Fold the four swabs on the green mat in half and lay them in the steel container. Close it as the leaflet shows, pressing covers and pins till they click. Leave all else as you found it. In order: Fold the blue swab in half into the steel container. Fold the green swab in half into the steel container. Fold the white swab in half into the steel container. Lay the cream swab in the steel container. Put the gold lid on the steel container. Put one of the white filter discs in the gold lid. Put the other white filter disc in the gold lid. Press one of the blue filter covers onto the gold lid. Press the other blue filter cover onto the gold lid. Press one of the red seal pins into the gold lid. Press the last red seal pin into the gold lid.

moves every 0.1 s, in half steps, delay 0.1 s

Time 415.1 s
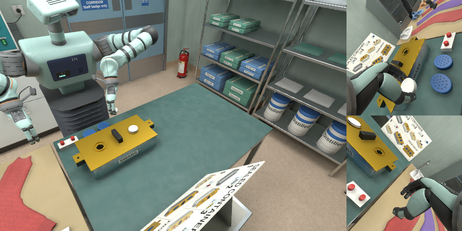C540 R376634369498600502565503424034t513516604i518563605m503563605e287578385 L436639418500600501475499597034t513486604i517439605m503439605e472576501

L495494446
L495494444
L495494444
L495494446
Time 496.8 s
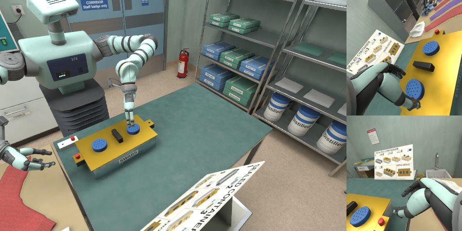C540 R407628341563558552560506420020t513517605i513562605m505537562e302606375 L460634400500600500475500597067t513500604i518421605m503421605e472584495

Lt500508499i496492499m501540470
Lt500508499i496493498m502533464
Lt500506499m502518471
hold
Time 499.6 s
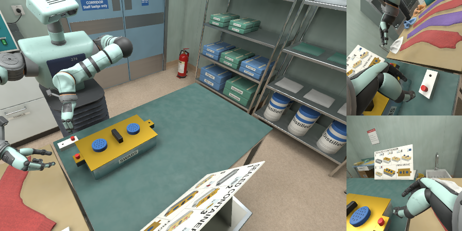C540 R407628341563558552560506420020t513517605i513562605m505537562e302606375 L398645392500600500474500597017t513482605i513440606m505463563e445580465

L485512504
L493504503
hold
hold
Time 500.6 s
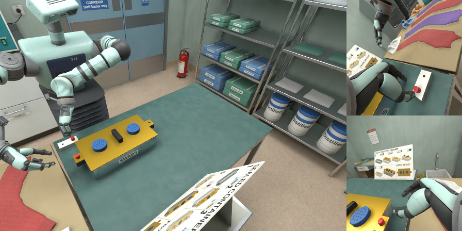C540 R407628341563558552560506420020t513517605i513562605m505537562e302606375 L395649391500600500474500597017t513482605i513440606m505463563e443583462

L499508504
L501508504
L502508502
L502508502
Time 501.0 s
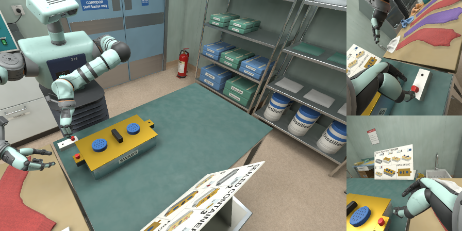C540 R407628341563558552560506420020t513517605i513562605m505537562e302606375 L395652391500600500474500597017t513482605i513440606m505463563e443585462

L502508502
L500506502
L499506504
L499508504
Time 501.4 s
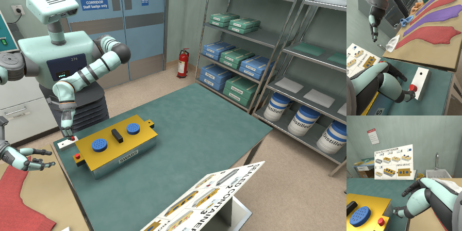C540 R407628341563558552560506420020t513517605i513562605m505537562e302606375 L395654391500600500474500597017t513482605i513440606m505463563e443586462

L500508502
L502508502
L502508502
L499508504
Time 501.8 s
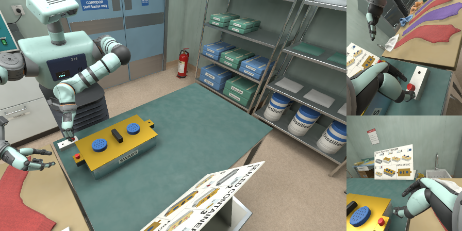C540 R407628341563558552560506420020t513517605i513562605m505537562e302606375 L396657391500600500474500597017t513482605i513440606m505463563e443588461

L499506504
hold
hold
hold
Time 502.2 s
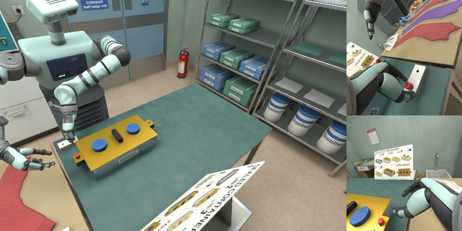C540 R407628341563558552560506420020t513517605i513562605m505537562e302606375 L396659391500600500474500597017t513482605i513440606m505463563e443589461

Lt500495500i500506500
hold
Lt500495500i500506500
Lt500495500i500506500
Lt500496500i500506500
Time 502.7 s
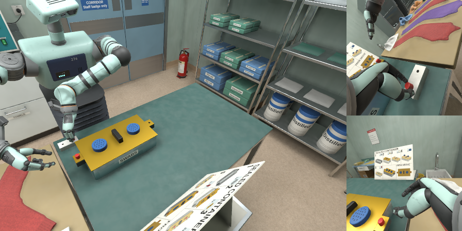C540 R407628341563558552560506420020t513517605i513562605m505537562e302606375 L396659391500600500474500597010t513477605i513446606m505463563e443589461

Lt499496500i500506500
Lt500495500i501507500
Lt500496499i501505499m500500499
Lt501492497i501508496m500500497
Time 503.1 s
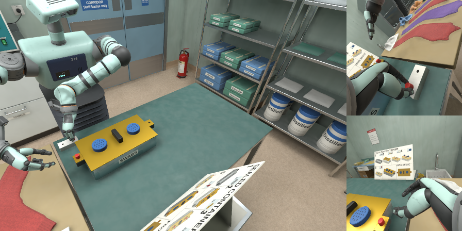C540 R407628341563558552560506420020t513517605i513562605m505537562e302606375 L396658391500600500474500597005t513474605i513450607m505463563e443589461

Lt501491497i501508496
Lt501488497i501511497m500500497
Lm500500497
Lt501490497i502511497
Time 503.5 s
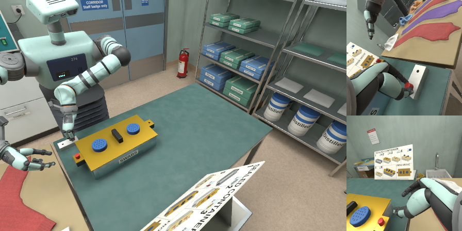C540 R407628341563558552560506420020t513517605i513562605m505537562e302606375 L396659391500600500474500597004t513473604i513450606m505463559e443589461

hold
Lt501490497m500500497
L500494502
L500490502
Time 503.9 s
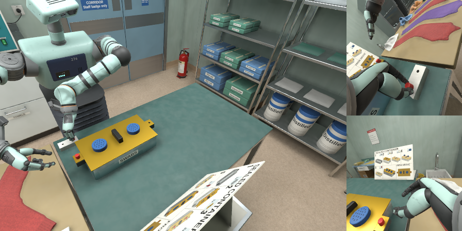C540 R407628341563558552560506420020t513517605i513562605m505537562e302606375 L396658391500600500474500597004t513474605i514451606m506463557e443589461

L501484504m500500498
L501478504
L499476504
L499474504m500499498
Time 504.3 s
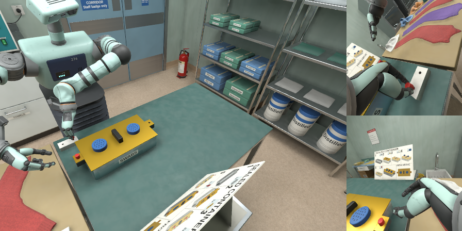C540 R407628341563558552560506420020t513517605i513562605m505537562e302606375 L396655391500600500474500597004t513474605i514451606m506463554e443587461

L500476502
L500482502
L502488502
hold
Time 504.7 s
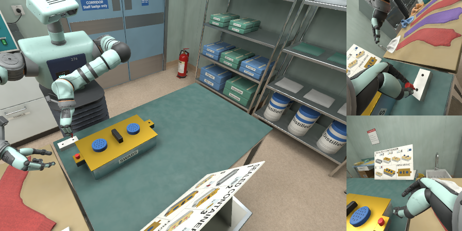C540 R407628341563558552560506420020t513517605i513562605m505537562e302606375 L395651391500600500474500597005t513474605i514451606m506462553e443585462

hold
L499496504
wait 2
Rt500504500i500496500 L503488505
Rt500506500i500494500 L505474505
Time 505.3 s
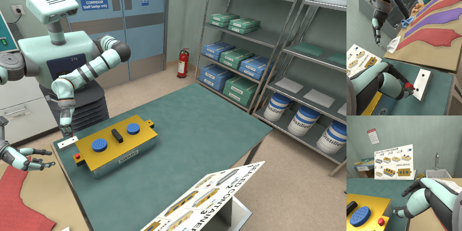C540 R407628341563558552560506420020t513517605i513562605m505537562e302606375 L396651391500600500474500597005t513474605i514451606m506462553e443584462

Rt500506500 L509462506t502490498e503478509
Rt500506500i500494500 L513454508
R503496507t500505500i501494500 L528452513
R505498509t500505500 L544456516
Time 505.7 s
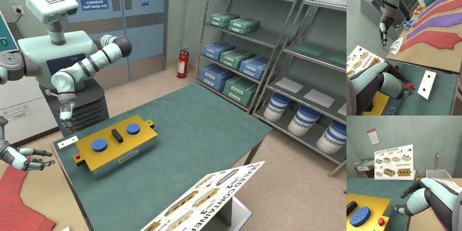C540 R407628341563558552560506420010t513523605i513555606m505537562e302606375 L398643392500600500474500597005t513474605i514451606m506462553e445579465

R508496510t500505499i501495499 L557466520
R510496512t500502500i500499500 L567474524
R510496512 L570478527
R508496512 L571478525
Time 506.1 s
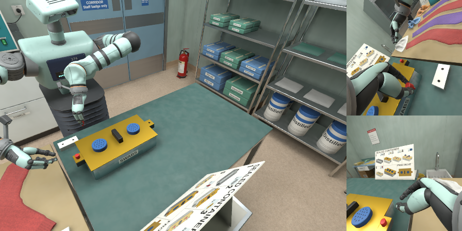C540 R409628343563558552560506420003t513528605i514551605m505537562e302606375 L412636396500600500474500597005t514474605i514451606m506462553e453576473

R509496516 L569478524
R513498519 L569482524
R518500525495500503500 L572486521
R525500533492500509500 L574492519
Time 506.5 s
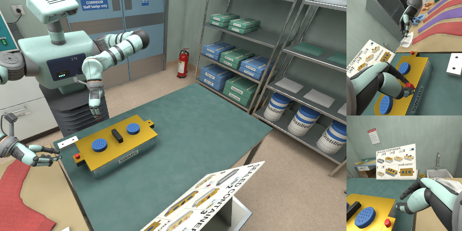C540 R412628346563558551560505420004t513528605i513551606m505537562e303605375 L427632401500600500474500597005t514474605i514451606m506462553e463576484

R528500537492500513500 L574496519
R529502542490498512500 L574496519
R531502544490498512500 L574496517
R531502542490500512500 L572498517
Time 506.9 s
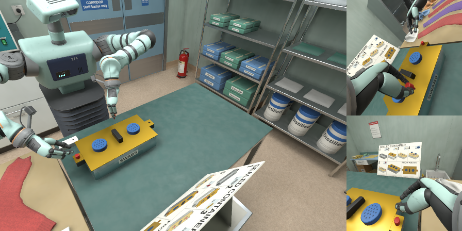C540 R418630353557567548560505420004t513528605i513551606m505537562e307601375 L444632404499600500474500597005t514474605i514451606m506462553e470579494

R529502542490500510500 L572498519
R529502544492498511500 L574498519
R529502542492498513500 L574496517e512508526
R531504542490500512500e544480502 L572498517
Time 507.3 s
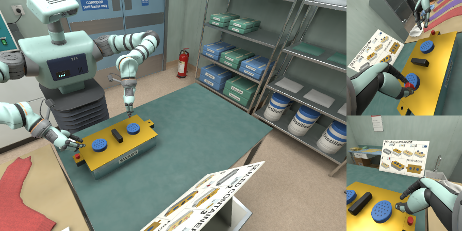C540 R425631362550575543560505421004t513528605i513551606m505537562e313598374 L461632408499600500474500597005t514474605i514451606m506462553e474582502

R530504540490500512500 L570500516498500498500
R528508539492500511500 L566504516
R521520530495500507500 L549516513
R515528519 L531528509
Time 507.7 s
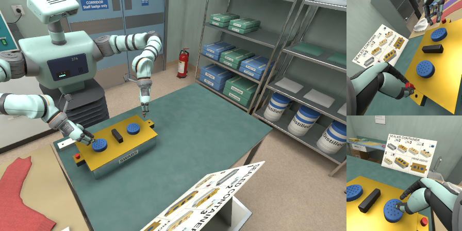C540 R431634370543582538560505420004t513528605i513551606m505537562e322594375 L476633411500600500474500597005t514474605i514451606m506462553e477584508

R508530510 L515528505
R505522505 L508522503
R500510502
R497500504 L499500504
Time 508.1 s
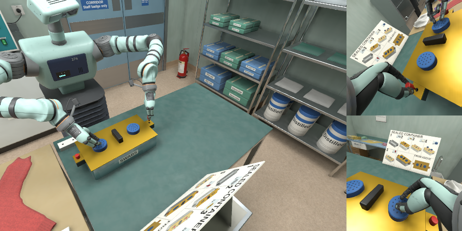C540 R433640372543582537560505420004t513528605i513551606m505537562e326596375 L480639412500600500474500597005t514474605i514451606m506462553e478588509

hold
hold
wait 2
R498498500 L496496499
hold
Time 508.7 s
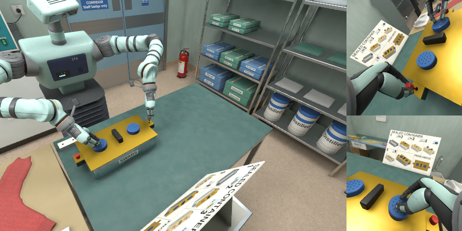C540 R433640372543582537560505420004t513528605i513551606m505537562e326597375 L480639412500600500474500597005t514474605i514451606m506462553e478588509

hold
R498496502 L498498502
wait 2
R498498502 L498498502
L500502502
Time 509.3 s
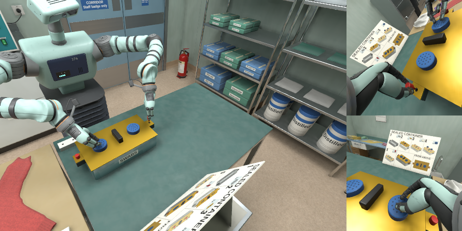C540 R433640372543582537560505420004t513528605i513551606m505537562e325597375 L480640412500600500474500597005t514474605i514451606m506462553e478588509

R498498502 L500504502
L498506502
R498498502 L498506502
L498504502
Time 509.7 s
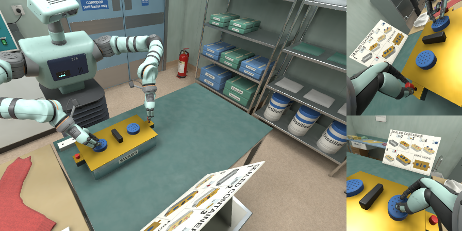C540 R433641372543582537560505420004t513528605i513551606m505537562e325597375 L480641412500600500474500597005t514474605i514451606m506462553e478589508

R500498502 L500504502
L500506502
R498498502 L498506502
L498506502
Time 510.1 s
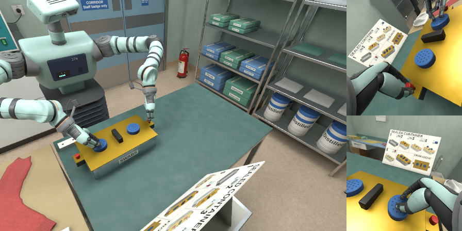C540 R433641371543582537560505420004t513528605i513551606m505537562e326597375 L480643412500600500474501597005t514474605i514451606m506462553e478590508

R497498504 L498506502
L498506502
R498498502
L498498502
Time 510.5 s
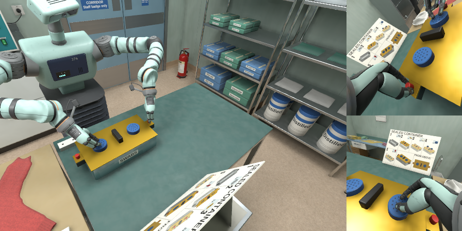C540 R433641372543582537560505420004t513528605i513551606m505537562e325597375 L480645412500600500474500597005t514474605i514451606m506462553e478591508

hold
Lt502489497i501509497
hold
R500498502
R500500502
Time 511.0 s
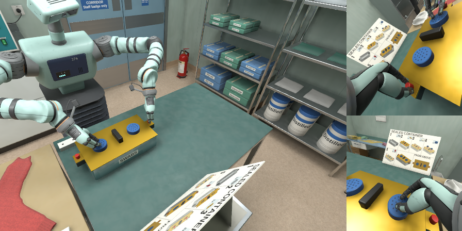C540 R433641372543582537560505420004t513528605i513551606m505537562e325597375 L480645412500600500474500597005t514474605i513451606m506462553e478591508

R498500502
R498500502
R498502502
Ri499499500
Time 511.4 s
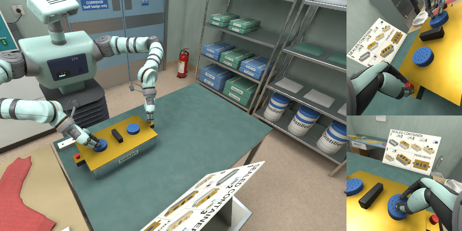C540 R433641372543582537560505420004t513528605i514551606m505537562e325597375 L480645412500600500474500597005t514474605i513451606m506462553e478591508

hold
hold
L498502502t501479492i503519492m500500501
Ri499500499 L498506502t503467484i507531483m500501502
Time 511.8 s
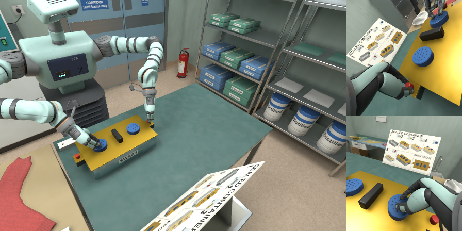C540 R433641372543582537560504420004t513527605i513551606m505537562e325598375 L480645412500600499474501597005t515474605i513451606m506462553e478591508

R498504502 L498512502t505460476i507539473m500500501
L498516500t509461476i503539472
L502520502
L504524503i508538473m500500499
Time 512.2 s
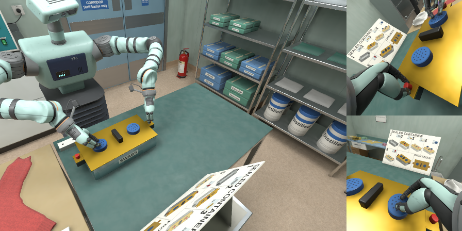C540 R433641372543582537560504420004t513528605i513551605m505537562e326598375 L479646412501600499474501597001t507471604i515452606m506462554e478592508

L504526501t511463477i508539472
R502504500t499500499 L504528501
L506528503
R504506501 L506530503
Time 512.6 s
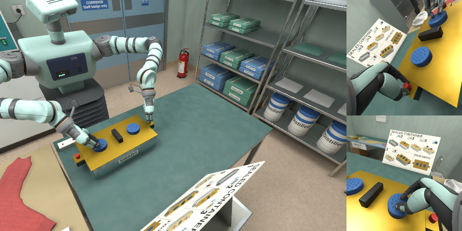C540 R432641372543582537560504420004t513528605i513551605m505537562e326598375 L479646411501600498474502597001t505471603i514452606m506462553e478592507

hold
R504504501
Rt501504499i501497499m500500499 L508532503
Rt501508498i501494498m500500497
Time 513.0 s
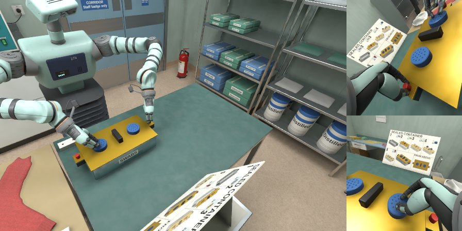C540 R433642372543582537560504420004t512528604i513551605m505537562e326598375 L479647411501600498474502597000t503471602i514454605m506462553e478592507

Rt501507498 L507530505
Rm500500497 Li507535475
R504502501m500500497
L507530507
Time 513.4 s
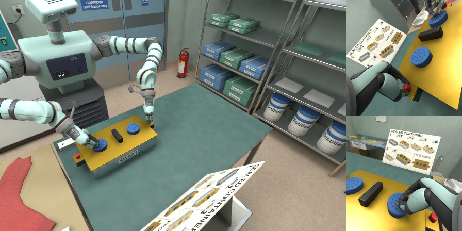C540 R432642372543582537560505420000t514533602i514545603m505537559e326598375 L479647411501600498474502597000t501470602i515456604m506462553e478593507

R504502501m500500497
R504504501 L507532507
Rm500500498
Rm500500498
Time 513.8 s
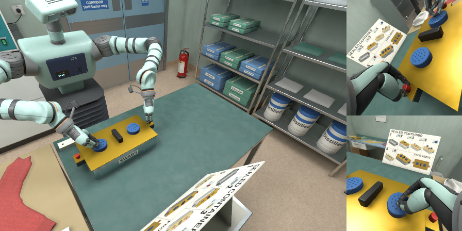C540 R432642372543582537560505420000t515534602i514545603m505537556e326598375 L479647411501600498474502597000t499470601i515458604m506462553e478593507

Rm500500498
Rm500500498
Rm500501498
L506506503502500500500t518469486i505526482
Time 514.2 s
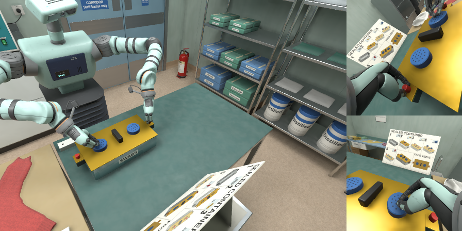C540 R432642372543582537560505420000t515534602i514545603m505537554e326598375 L479647410500600497474503597000t497469601i515459603m506462553e478593507

L509516508504500501500t518473490i504523486
L508520512t517478492i503519488
L508516514t518480494i503516491
R504502503 L508512510t517482494i502516491
